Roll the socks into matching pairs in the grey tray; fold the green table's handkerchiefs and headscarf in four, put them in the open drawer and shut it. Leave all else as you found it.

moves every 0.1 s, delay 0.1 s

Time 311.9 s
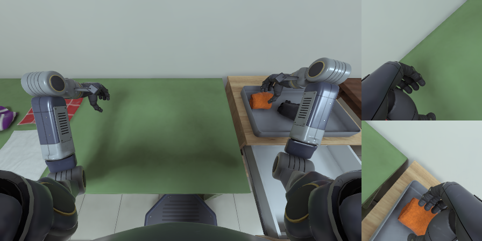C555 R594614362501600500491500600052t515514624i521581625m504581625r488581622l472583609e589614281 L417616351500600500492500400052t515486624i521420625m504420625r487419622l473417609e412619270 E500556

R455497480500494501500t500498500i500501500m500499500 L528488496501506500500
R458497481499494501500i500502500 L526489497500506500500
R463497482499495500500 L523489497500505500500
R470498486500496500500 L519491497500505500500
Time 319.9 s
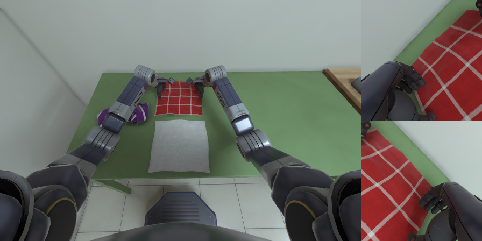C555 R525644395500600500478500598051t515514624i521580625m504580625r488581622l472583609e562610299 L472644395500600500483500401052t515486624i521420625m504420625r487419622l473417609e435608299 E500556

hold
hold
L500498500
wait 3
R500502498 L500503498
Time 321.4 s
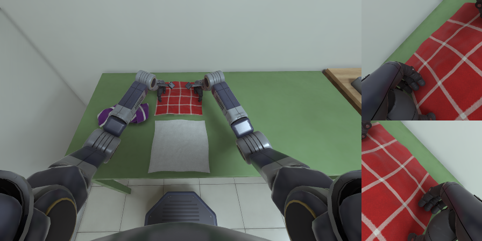C555 R525650395500600500478500598051t515514624i521580625m504580625r488581622l472583609e562611298 L472650394500600500483500401052t515486624i521420625m504420625r487419622l473417609e435610298 E500556

R500500499t500499500
Rt500504500i500496500m500496500r500496500l500497500 Lt500496500i500504500m500504500r500504500l500503500
Rt500505500i500495500r500495500l500496500 Lt500495500i500505500m500505500r500505500l500504500
Ri500495500m500495500r500495500l500496500 Lt500495500r500505500
Rt500504500i500495500m500495500r500495500l500496500 Lt500496500i500505500m500505500r500505500l500504500
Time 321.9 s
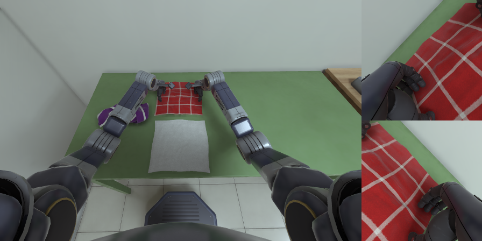C555 R525650395500600500478500598045t515516624i521576625m504577625r488577622l472580609e562611298 L472650394500600500483500401045t515483624i521423625m504423625r487423622l473420609e435610298 E500556

Rt500504500i500495500m500495500r500495500l500496500 Lt500497500m500504500r500505500l500504500
Ri500495500m500495500r500495500l500496500 Lt500497500i500504500m500504500r500505500l500504500
Rt500504500i500495500m500495500r500495500l500496500 Lt500497500i500504500m500504500r500505500l500504500
Rt500504500i500495500m500495500r500495500l500495500 Lt500497500i500504500m500504500r500505500l500504500
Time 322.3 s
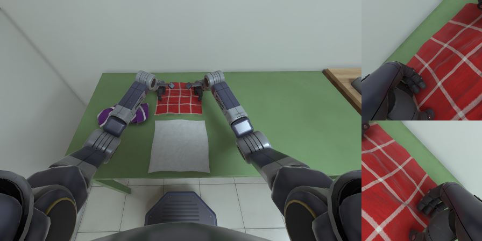C555 R525650395500600500478500598036t515520624i521571625m504571625r488571622l472575609e562611298 L472650394500600500483500401037t515480624i521427625m504427625r487429622l473425609e435610298 E500556

Rt500504500i500495500m500495500r500494500l500495500 Lt500497500i500504500m500504500r500505500l500504500
Rt500504500i500494500m500495500r500494500l500495500 Lt500496500i500504500m500504500r500505500l500504500
Rt500504500i500494500m500495500r500494500l500495500 Li500505500m500504500r500505500l500505500
Rt500505500i500494500m500495500r500494500l500494500 Lt500496500i500505500m500504500r500505500l500505500
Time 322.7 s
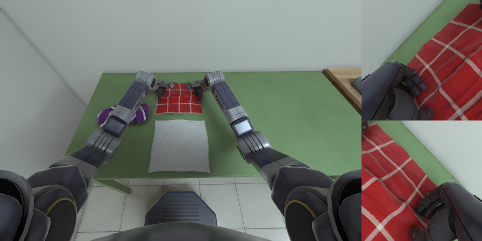C555 R525650395500600500478500598027t515523624i521565626m504565625r488564622l472569609e562611298 L472650394500600500483500401030t515476624i521430625m504432625r487436622l472430609e435610298 E500556

Rt500505500i500494500m500495500r500494500l501494500 Lt500496500i500505500m500504500r500505500l500505500
Rt500505500i500493500m500495500r500494500l501494500 Lt500496500i500506500m500504500r500505500l500506500
Rt500505500i500493499m500495500r500494500l500494500 Lt499495500i500506499m500504500r500505500l500506500
Rt500505500i500492499m500495500r500494500l500494500 Lt499495500i499507499m500504500r500505500l500506500
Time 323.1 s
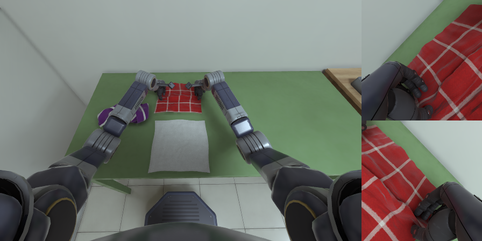C555 R525650395500600500478500598015t515529624i521558626m504558625r488557622l473561609e562611298 L472649394500600500483500401023t516473624i522434626m504437625r487442622l472437610e435610298 E500556

Rt500505500i500493499m500495500r500494500l500494500 Lt499495500i499507499m500504500r500505500l500506500
Rt500506500i500495500m500495500r500494500l500494500 Lt500494500m500505500r500505500l500506500
Rt499506500i499495499m500495500r500495499l500494500 Lt500494500i500504500m500505500r500505500l500506500
Rt499507500i499495499m500495500l500494500 Lt500494499i500504500m500505500r500506500l500506500
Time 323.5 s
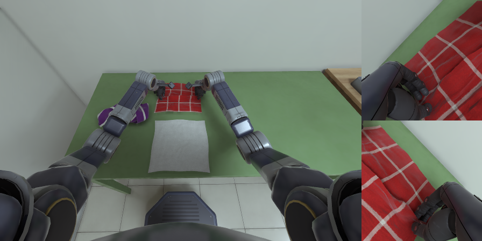C555 R525650395500600500478500598004t516533625i522551626m504553626r487549622l472554610e562611299 L472650394500600500483500401012t515469625i521442625m504443625r487448622l472445610e435610298 E500556

Rt499507499m500494499 Lt500493499i500504500m500505500l501506500
Rt500505499i500499500m500498499 Lt500493499i500504500m500505500
Rt501518494i499491497m500494497 Lt500494500i500505500m500505500
Rt503530487i498485493m501491495 Lt500494500i500506500m500505500
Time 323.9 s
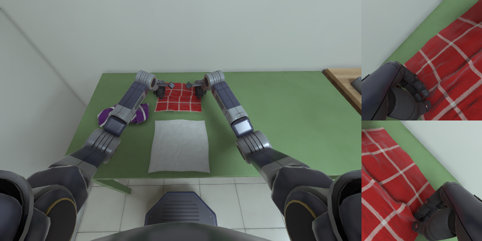C555 R525649395500600500478500598001t515535626i521550626m504551626r487547621l472549610e562611299 L472650394500600500483500401003t515464625i521444626m504448626r487453622l473451610e435610298 E500556

Rt505538482i498480491m501488494 Lt500498499i500507499m500505499
Lt500496499i500507498m501503499
Lt501482494i499509496m501505497
Rt507534483i497480490 Lt503470488i499513494m501508496
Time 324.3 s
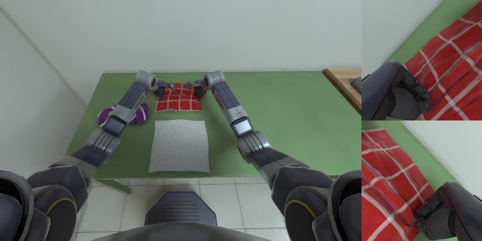C555 R524649395500600500478500598000t512540624i521549625m501550626r487547621l472549610e562611299 L472649394500600500483500401000t515464625i521451625m504451626r487453622l473451610e435610298 E500556

Lt504463481i498516492m501511494
Rt507533483m504488494 Lt504466482
Li496515493
Rt507533483 Lt504468483i497516492
hold
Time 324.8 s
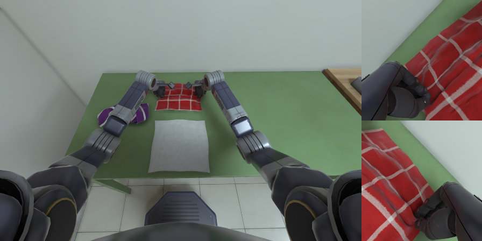C555 R524649395500600500478500598000t512541624i521550626m501550626r487547621l472549610e562611299 L472650394500600500483500401000t515457624i521451625m504451625r487453622l473451610e435610298 E500556

Li498517491
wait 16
R502494499501501500500 L499493500501500500500
R502486499 L499485500502500500500
R501479499502500500500 L499478500503500499500
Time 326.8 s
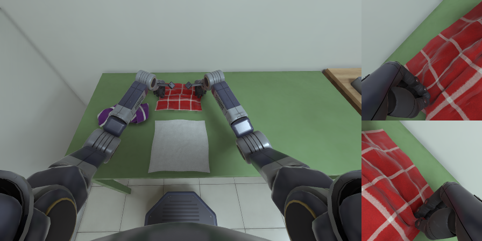C555 R525648395500600501479499598000t512541624i521550626m501550626r487547621l472549610e562611298 L472649394500600500483500401000t515457624i521450625m503451626r487453622l473451610e435610298 E500556

R500474500504499501500 L499475500503500499500
R501473500504500501500 L499473500504500500500e494494504
R501472502505500501500 L499472501505500500500
R501472504506500501500 L499472504506500499500
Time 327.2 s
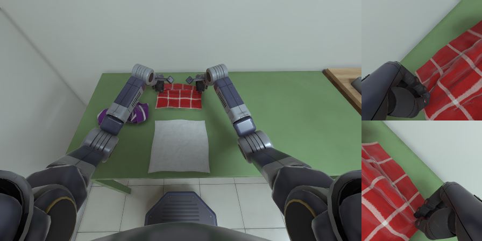C555 R525638395499600505479495598000t512541624i521550626m501550626r487547621l472549610e563611299 L472638395501600505483505402000t515457624i521450625m503451626r487453622l473451610e433608298 E500556

R501472506506500501500 L499472506506500498500
R501472508507500501500 L499472507506500499500
R501473509507500501500 L499473509507500499500
R501476509506500501500 L499476510507500499500
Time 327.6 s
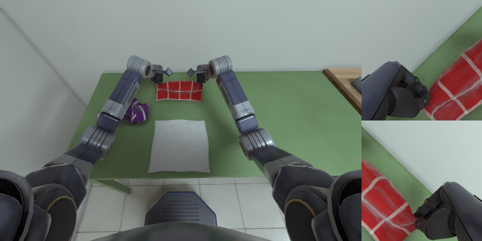C555 R525626399497599515479485597000t512541624i521550626m501550626r487547621l472549610e564609300 L472626398503599514483515402000t515457624i521450625m503451626r487453622l473451610e432606299 E500556

R500478510506500501500 L499478510506500499500
R500481510505500501500 L499481510505500499500
R501484508504500501500 L499484508504500499500
R501491504 L500490504
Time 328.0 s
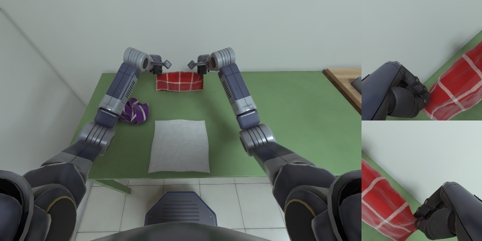C555 R525616404495597523479476595000t512541624i521550626m501550626r487547621l472549610e564606303 L471616403504597523484524404000t515456624i521450625m503451626r487453622l473451610e431604302 E500556

R500497500
hold
hold
hold
